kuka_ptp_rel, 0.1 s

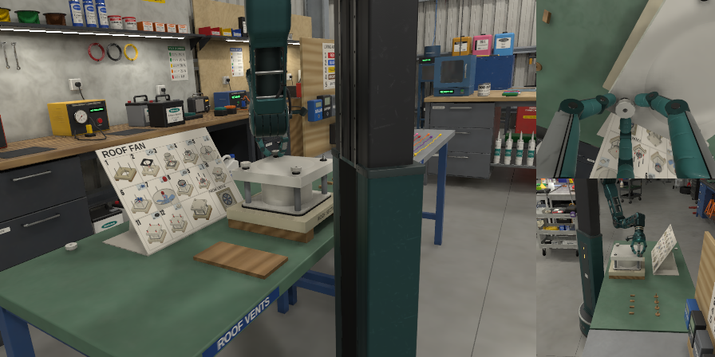R joints 93 21 97 -23 -85 -148, 16 -453 991, 0 1 -100, 64 77 1, 34, tips 0 -25 152, 21 12 152, -23 13 152. Torso joints 805. Base. Camera 190 777 1233, -11 -96 -26, -99 13 -6

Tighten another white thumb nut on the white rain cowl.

PTP_REL {A1 0.84, A2 -0.34, A3 0.61, A4 3.66, A5 1.00, A6 -5.21}
GRIP(36.1)
